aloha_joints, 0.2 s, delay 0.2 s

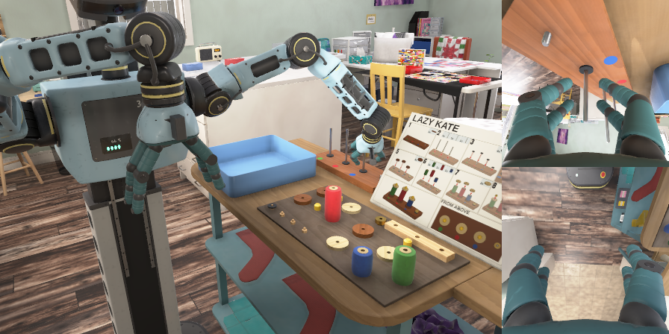R joints 120 13 -101 68 119 -97 -36, 508 -43 1154, 0 0 -100, 0 100 0, 112, tips 19 -66 131, 19 66 131, -19 66 131, -19 -66 131. L joints -28 120 -45 76 109 -53 35, 153 763 908, -50 40 -76, -61 -79 -1, 36, tips 18 26 131, 19 -26 131, -19 -26 131, -19 25 131. Torso joints 703. Base. Camera 1049 -229 1408, -80 47 -37, 53 85 -5
[-0.488, 2.091, -0.791, 1.331, 1.894, -0.924, 0.607, 0.32, 0.018, 0.026, 0.131, 0.019, -0.026, 0.131, -0.019, -0.026, 0.131, -0.019, 0.025, 0.131, 2.095, 0.234, -1.770, 1.192, 2.069, -1.699, -0.632, 1.00, 0.019, -0.066, 0.131, 0.019, 0.066, 0.131, -0.019, 0.066, 0.131, -0.019, -0.066, 0.131, 0.703, 0.000, 0.000, 0.000]

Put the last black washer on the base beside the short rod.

[-0.396, 2.304, -0.766, 1.584, 2.031, -1.103, 0.814, 0.32, 0.018, 0.027, 0.131, 0.019, -0.026, 0.131, -0.019, -0.025, 0.131, -0.019, 0.025, 0.131, 2.096, 0.233, -1.769, 1.192, 2.069, -1.699, -0.630, 1.00, 0.019, -0.066, 0.131, 0.019, 0.066, 0.131, -0.019, 0.066, 0.131, -0.019, -0.066, 0.131, 0.703, 0.000, 0.000, 0.000]
